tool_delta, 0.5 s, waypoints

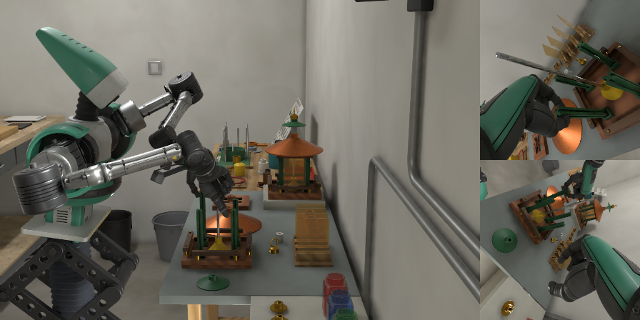R -46 459 1398, 46 89 4, -9 0 100, 23, tips 15 21 124, 15 73 125, 7 43 74, -10 40 66, -21 39 60. L -120 519 1733, 2 93 36, -100 1 2, 5, tips 16 -32 124, 16 -58 125, 7 -45 62, -10 -43 56, -22 -42 51. Base. Camera 700, 0 23 97, 100 1 0

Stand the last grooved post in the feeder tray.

R500500500500500500501t500500500i500500500m500500500r500500500l501500499 L502499506501498500495t500490497i501509497m500500500r500501501l501500500 B500500500
